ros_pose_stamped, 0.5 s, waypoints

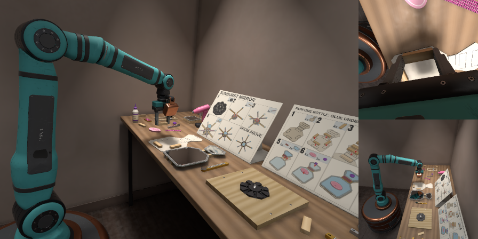R 656 107 89, 0 1 -100, 100 -7 0, 59. Base. Camera 68 -783 408, 60 76 -27, 79 -61 6
pose: {position: {x: 0.6560, y: 0.1071, z: 0.0887}, orientation: {x: -0.732, y: -0.682, z: -0.003, w: 0.003}}
gripper: {position: 0.0589}
base: {forward: 0.0000, left: 0.0000, turn_left: 0.000}

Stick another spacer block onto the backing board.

pose: {position: {x: 0.6370, y: 0.0676, z: 0.0540}, orientation: {x: -0.721, y: -0.693, z: 0.000, w: 0.000}}
gripper: {position: 0.0490}
